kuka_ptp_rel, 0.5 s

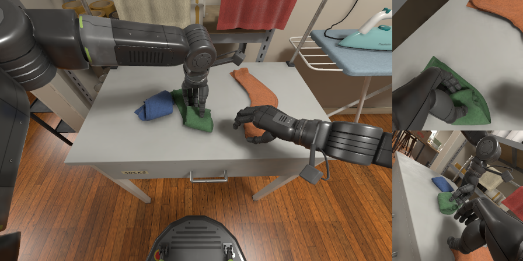R joints 123 77 -128 140 -142 18 -132, 409 -143 874, 30 34 -89, 58 67 45, 40, tips 15 19 125, 21 74 125, 4 75 125, -13 75 122, -27 77 109. L joints 117 11 -109 87 94 -74 81, 512 -17 858, -38 -5 -92, -92 -11 38, 37, tips 15 -20 125, 21 -73 125, 4 -72 125, -12 -70 122, -28 -75 109. Torso joints 181. Base. Head 0 46. Camera 155 -2 1251, 57 0 -82, 0 -100 0

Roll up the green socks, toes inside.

R: PTP_REL {A1 -0.11, A2 -0.04, A3 0.04, A4 -0.03, A5 -0.11, A6 -0.01, A7 0.09}
L: PTP_REL {A1 5.70, A2 -1.14, A3 -5.67, A4 11.73, A5 -17.80, A6 2.84, A7 18.17}
L: GRIP(39.2)
L: SET_thumb({thumb_x -0.1, thumb_y -2.0, thumb_z -0.1})
L: SET_index({index_x 0.5, index_y 0.9, index_z 0.2})
L: SET_middle({middle_x 0.1, middle_y 0.4, middle_z 1.0})
L: SET_ring({ring_x -0.1, ring_y -2.1, ring_z 0.2})
